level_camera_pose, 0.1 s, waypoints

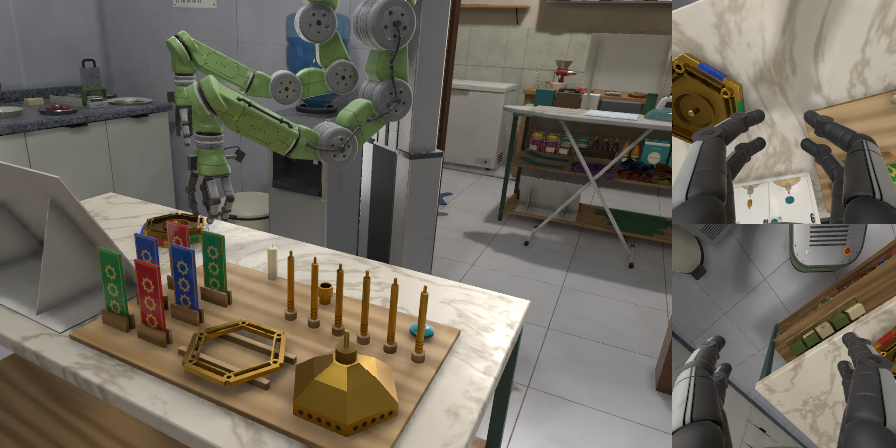R -431 314 1536, 0 100 0, 43 0 -90, 126, tips 18 -74 147, 18 74 147, -18 74 147, -18 -74 147. L -270 393 1086, -4 100 -3, 70 1 -72, 43, tips 19 29 147, 18 -29 147, -18 -30 146, -18 29 147. Base. Camera 1315, 1 35 94, 100 -3 0
R392578634500600500543500410126t500500500i500500500m500500500r500500500 L433598522496600497570501428043t500500500i500500500m500500500r500500500 B500500500

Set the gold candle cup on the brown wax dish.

L452597504500600500568500427042r500501500 B500499500
